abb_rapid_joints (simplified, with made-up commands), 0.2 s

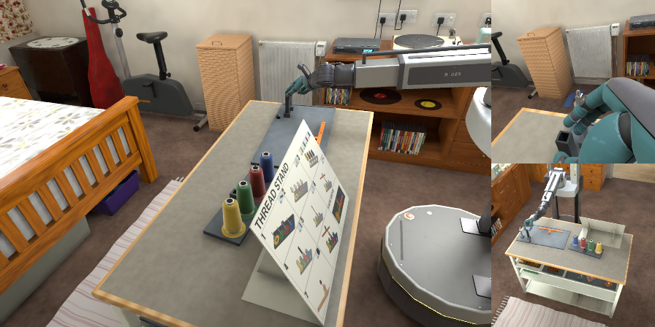R joints -5 85 118 -53 -53 131, 805 -59 127, 74 2 -67, 2 -100 0, 30, tips 15 25 122, 24 70 123, 6 70 123, -8 32 78, -18 32 70. Torso joints 622. Base. Camera 496 1202 703, 32 -74 -59, -94 -34 -8
MoveAbsJ [-4.6,84.9,118.4,-52.5,-52.8,131.4], v10, fine, tool0;
g_MoveTo 30.0;
Set_thumb [15.2,25.2,121.7];
Set_index [23.5,70.1,122.7];
Set_middle [6.1,70.2,122.7];
Set_ring [-8.4,31.7,77.9];
Set_little [-18.1,32.1,69.9];
Set_torso [622.3];
Set_base [0.0,0.0,0.0];

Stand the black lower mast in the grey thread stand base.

MoveAbsJ [-4.5,84.5,124.3,-52.7,-52.5,131.7], v150, fine, tool0;
g_MoveTo 30.1;
Set_thumb [14.5,25.0,121.4];
Set_middle [6.1,70.5,122.7];
Set_ring [-8.4,31.6,77.4];
Set_little [-17.8,32.1,70.5];
Set_base [0.2,0.0,0.0];
